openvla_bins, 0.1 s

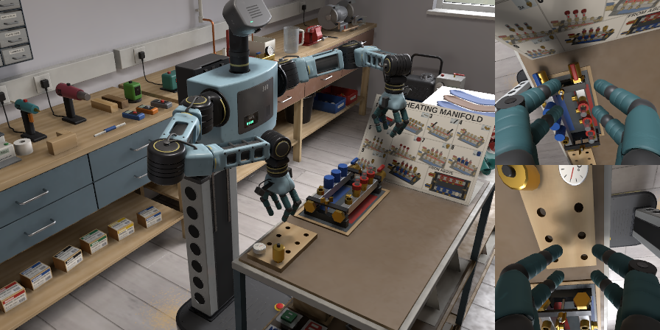R 99 135 1430, 11 86 49, -72 -27 64, 33, tips 18 -25 131, 19 25 131, -19 25 131, -19 -25 131. L 476 -119 1643, 2 89 46, 62 35 -70, 37, tips 19 27 131, 19 -27 131, -19 -26 131, -19 27 131. Base. Camera 889, -2 -89 -46

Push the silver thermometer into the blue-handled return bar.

117 138 118 126 122 130 77 128 128 128 128 128 128 128 128 128 128 128 128 128 128 128 128 128 128 85 128 128 128 128 128 128 128 128 128 128 128 128 128 128 128
